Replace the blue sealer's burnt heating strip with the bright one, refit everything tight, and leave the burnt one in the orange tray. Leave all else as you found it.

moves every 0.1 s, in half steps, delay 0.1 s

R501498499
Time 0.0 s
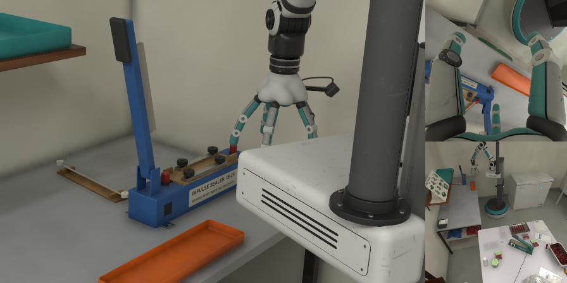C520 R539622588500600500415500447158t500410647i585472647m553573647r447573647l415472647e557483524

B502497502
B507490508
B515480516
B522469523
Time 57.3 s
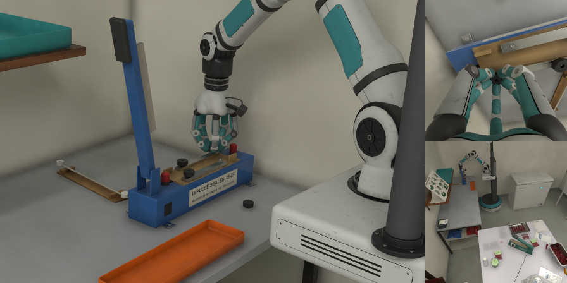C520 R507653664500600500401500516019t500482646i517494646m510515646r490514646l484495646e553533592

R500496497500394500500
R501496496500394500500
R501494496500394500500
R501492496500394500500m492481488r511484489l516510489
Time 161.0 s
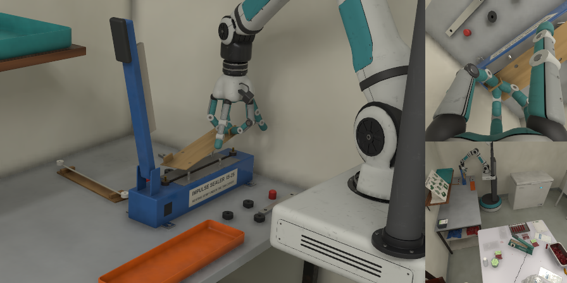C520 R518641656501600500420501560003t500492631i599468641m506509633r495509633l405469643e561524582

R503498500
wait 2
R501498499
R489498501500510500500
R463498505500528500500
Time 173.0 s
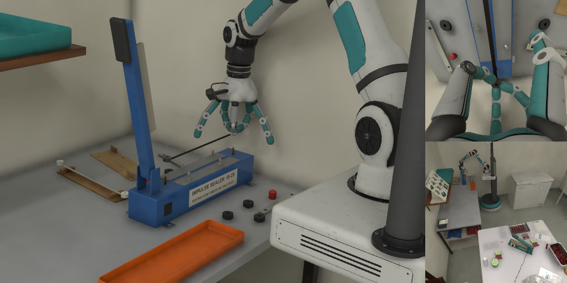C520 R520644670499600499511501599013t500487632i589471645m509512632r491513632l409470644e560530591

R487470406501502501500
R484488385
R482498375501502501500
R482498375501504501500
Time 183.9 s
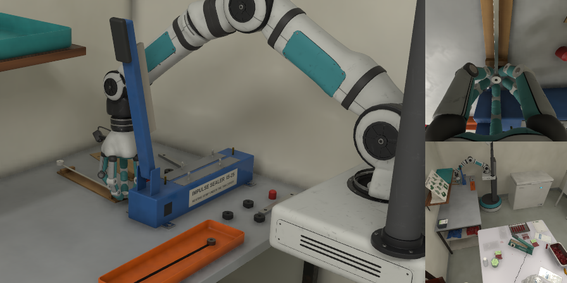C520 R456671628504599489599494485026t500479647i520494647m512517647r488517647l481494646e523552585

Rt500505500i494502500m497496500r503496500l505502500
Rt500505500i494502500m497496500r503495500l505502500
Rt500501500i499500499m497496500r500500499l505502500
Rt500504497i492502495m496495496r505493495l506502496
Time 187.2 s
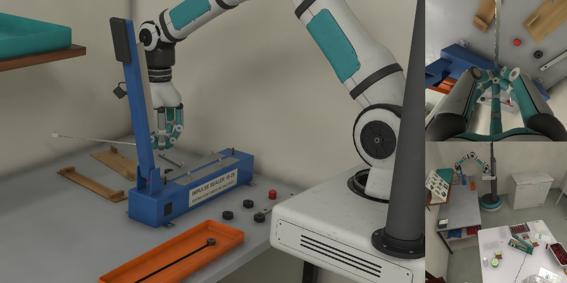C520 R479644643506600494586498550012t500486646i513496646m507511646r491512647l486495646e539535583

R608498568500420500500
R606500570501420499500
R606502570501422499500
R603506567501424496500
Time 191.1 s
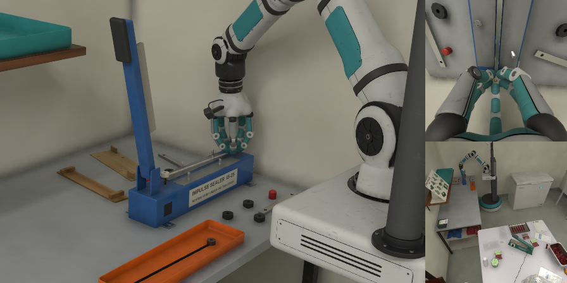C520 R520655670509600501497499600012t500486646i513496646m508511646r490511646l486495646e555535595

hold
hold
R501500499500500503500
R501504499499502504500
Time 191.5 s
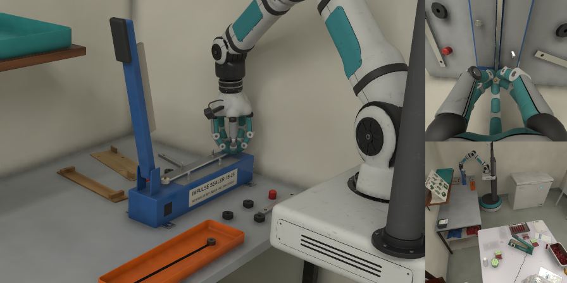C520 R520655670509600501497499600012t500486646i513496647m508511646r490511646l487495646e555535595

R501506499498502506500
R503506500499502507500t499512493i484507490m492486491r511484489l518506489
Rt500504498i494503497m497495497r504494497l506502497
Rt500499500i501500500m500500499r499500500l500499500
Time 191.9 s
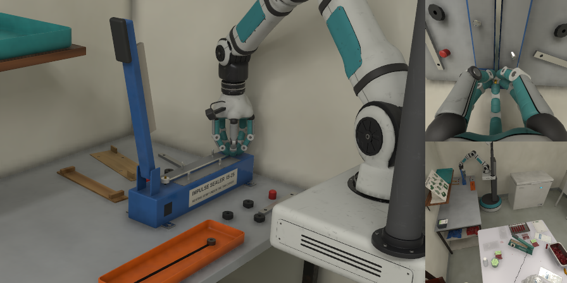C520 R520657670504600500499500600012t500486646i513496647m508511646r491511647l486495646e556535596

Rm500501500r499500500l500500499
R501500499t500500499l500500499
Rt500500499i501500500m501500500r500500499l500500499
Rt500497500i503499500m502502500r499502499l498499500
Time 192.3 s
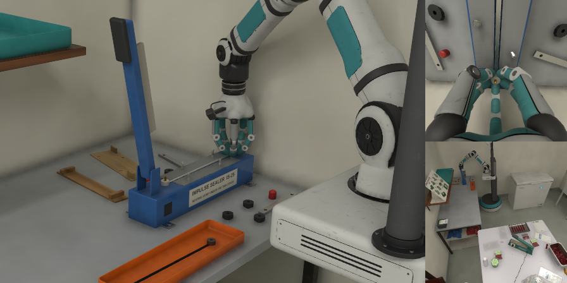C520 R520657670504600500499500600016t500484646i514496647m508513646r489513647l484495646e556535596

Rt500496500i505499500m503503500r498503499l497499500
Rt500497500
R501498499t500499500i505499501m501501500r499501500l499500500
hold
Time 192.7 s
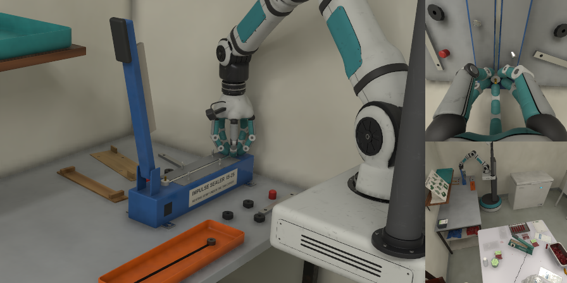C520 R520657670504600500499500600022t500481646i518495646m511515646r487515646l481494646e556535596

Rl501500499
hold
Ri503498501l501500500
hold
R501496499
R501476499
R502456494i502499501
R506448476r500501500l499500500
R507458456t500499500i499500499m501501500
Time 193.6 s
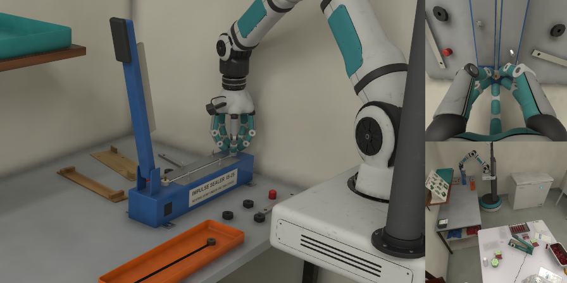C520 R520652670504600500499500600022t500481646i521493647m511515646r487515646l483494646e557533594

R508490451
R506518460l499500500
R503520479r501501500
R501506493
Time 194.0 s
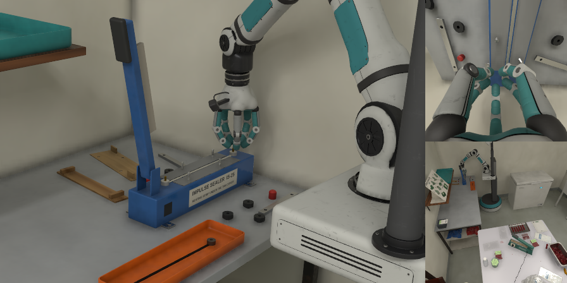C520 R521649661504600501499500600024t500480646i520494646m512516646r487516646l482494646e559528588

hold
hold
Rt500499501i500500501l499500501
Rt500490504i513496505m506508504r494508504l487496505
Rt500467507i538488507m519526507r481526507l464488508
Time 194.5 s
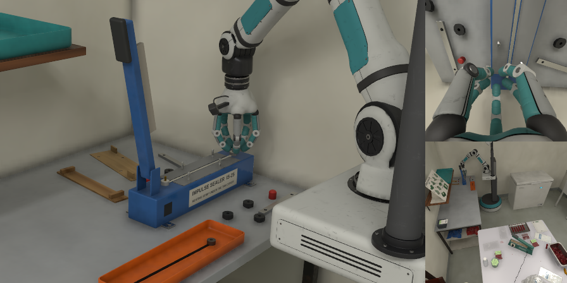C520 R521650660504600500499500600025t500479647i520493647m512517646r488517647l480494646e559528588

Rt500447504i570477496m533545504r467544504l430477497
Rt500446497i579474479m535547497r466547497l420474479
Rt500461493m525534493r475534493
hold
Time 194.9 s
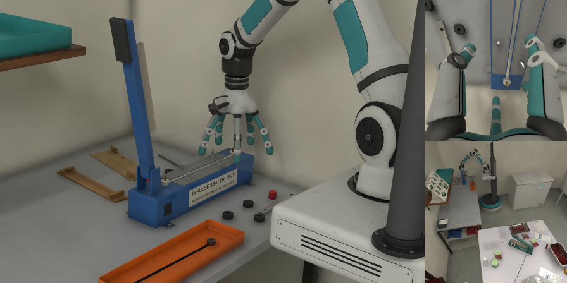C520 R521650660504600500499500600137t500423651i594469643m545562651r455562652l407470644e559528588

Ri510497491l489496491
Ri504499496l495499496
Ri503499497
Rt500506500i503499497m499499500r501499500l499500499
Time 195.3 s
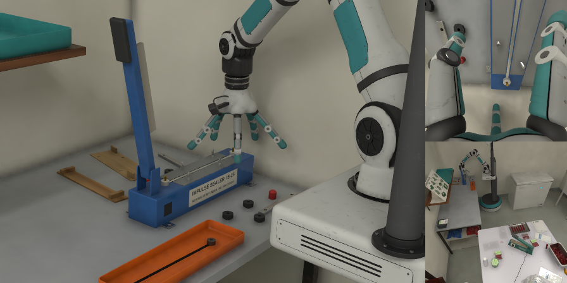C520 R521650660504600500499500600158t500410647i609464632m553572647r447573647l387463629e559528588

R503486500t500511500m497496500r503496500
R501474499t500512500m495493500r505493500
R501468499t500510500m494492500r506492500
R499472499t500507500m494492500r506492500
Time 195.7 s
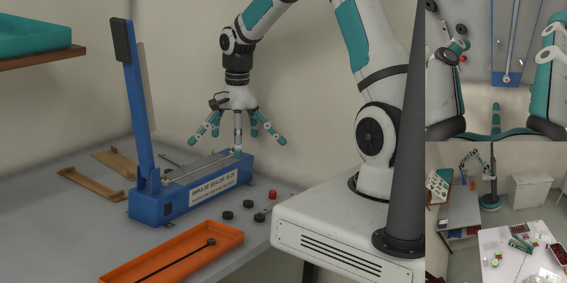C520 R521647660504600500499500600146t500422647i610464632m549567647r451567647l390464632e559527587

R492476501500504500500t500505500m494492500r506492500
R484480500500510500500t500504500m494492500r506492500
R472488502501516501500t500504500m494492500r506492500
R463496502501520501500t500505500m494491500r506492500
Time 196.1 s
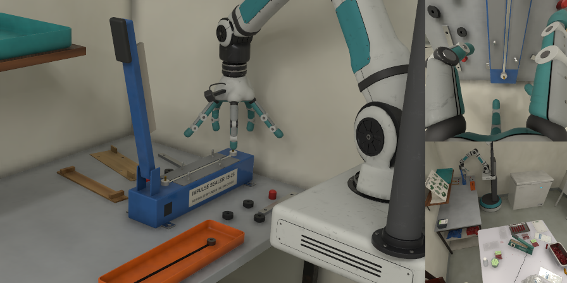C520 R518642660504600500503500600125t500429647i610464632m542557647r459557647l390464632e559526585

R458498503500522500500t500506500m494491500r506492500
R456500501500524503500t500507500m494491500r506491500
R456502501500528503500t500508500m493491500r506491500
R456502501501530501500t500508500m493491500r506491500
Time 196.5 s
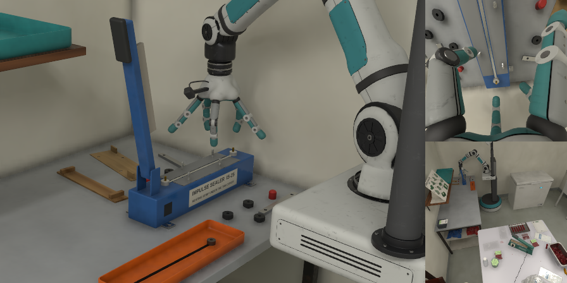C520 R509643661503600500521499598104t500436647i610464632m534547647r466547647l390464632e555528587

R458506503501532501500t500508500m493491500r507491500
R458506503502534504500t500507500m493491496r507491497
R458508503500534503500t500508500m493490492r507490493
R458508503500534503500t500510500m493491489r507490490
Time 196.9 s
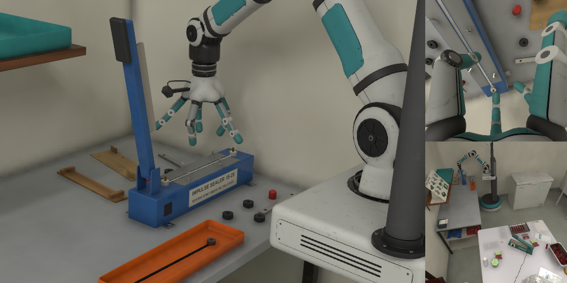C520 R499644661502600500544499590079t500446647i610464632m526535645r474537646l390464632e551532589

R458512503500534503500t500511497m494492489r506491488
R459514504500534503500t500511494m494492493r506492492
R461514505500534503500t500511490m494492497r506492496
R460516502501532501500t500511489m494491499r506492499
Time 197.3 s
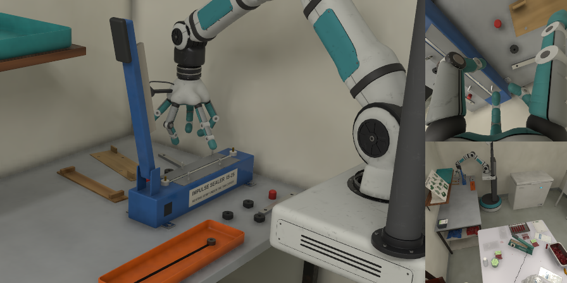C520 R490647663501600499566500576052t500460643i610464632m518525633r482525633l390464632e546537591

R460516502501526501500t500510491m497495499r506491499
R462518504500518503500t500509495m497495499r503495499
R461520505500510503500t500507499m497496500r503496500
R461520505501506501500t500506500r502498500
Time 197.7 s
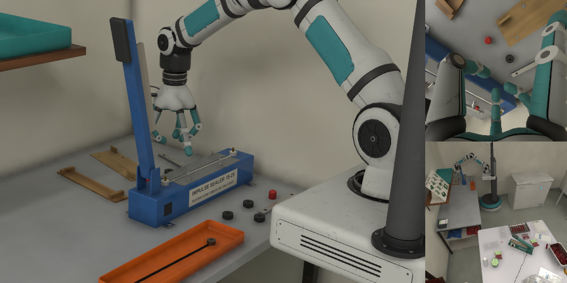C520 R481651663500600500578500563031t500472632i610464632m513518632r487517633l390464632e541542594

R462520504500504500500t500505500
R463520505500504500500t500506500
R463520505t500501500
R463520505t500502498i502499498m498497498r502497498l498499498
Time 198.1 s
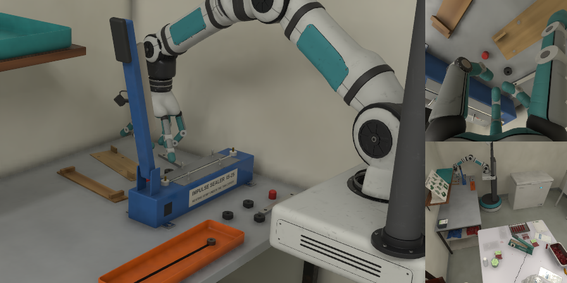C520 R472656665500600500580500560022t500479633i610464632m511515633r489515633l390464632e535549596

R465522504t500501500i503499497m499500500r500499500l497499497
R465522504t500502499m499499499r501499499l498499498
R466520502t500505498i500501500m498497498r502497498l501500500
R469518505t500501501i504499497m501501501r499501501l497499497
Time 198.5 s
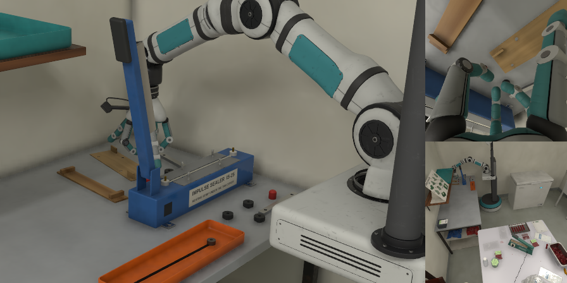C520 R464661666500600500580500560019t500481632i610464632m510514632r490514632l390464632e530558598

R473516503
R476516503i504498496l496499496
R476514503m501501500l496499496
R478514504
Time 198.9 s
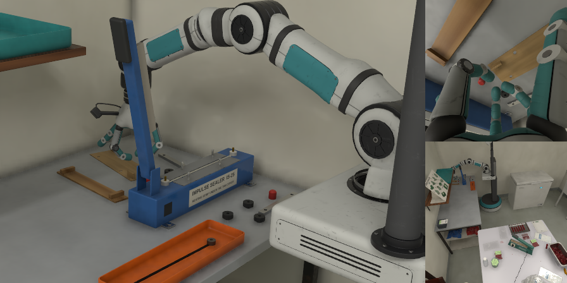C520 R458665667500600500580500560020t500481633i612464630m511515633r489514633l390464632e526565599

R487508502l498499498
R497502500l498499498
hold
Rl496499496
hold
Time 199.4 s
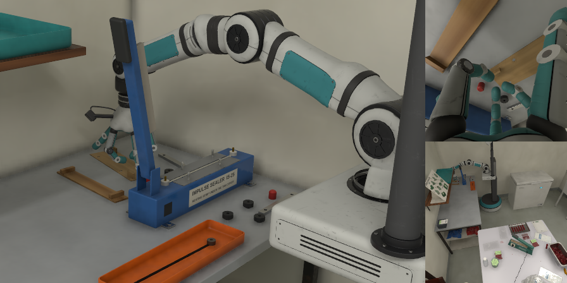C520 R455667667500600500580500560020t500481633i611464630m511515632r489514633l390464632e524570600

hold
hold
R504496501
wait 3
R501524499
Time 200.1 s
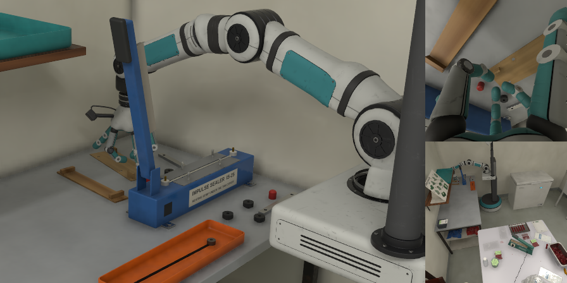C520 R455666667500600500580500560020t500481633i611464630m511515632r489514633l390464632e524570600

R501546499
R501552499
R503538500t500502500m499499500r501499500l497499497
R504520498t500505500m497496500r503496500
